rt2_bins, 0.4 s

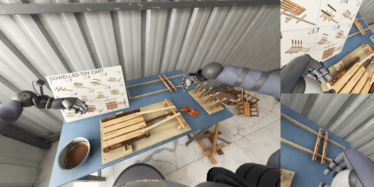R 546 -346 159, 1 0 -100, 100 -4 1, 7, tips 15 31 124, 15 62 125, 6 43 74, -11 40 66, -21 39 60. L 442 263 153, -49 -77 -41, -84 29 47, 20, tips 15 -29 124, 21 -64 126, 4 -64 125, -12 -65 122, -28 -67 110. Base. Camera 130 -9 578, 68 -8 -73, -11 -99 0

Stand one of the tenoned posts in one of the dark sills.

0 152 57 129 128 130 150 229 128 128 128 128 128 128 128 128 128 129 128 128 128 128 127 128 128 128 128 128 128 202 128 128 128 128 128 128 128 128 128 128 128 128 128 128 128 128 128 128
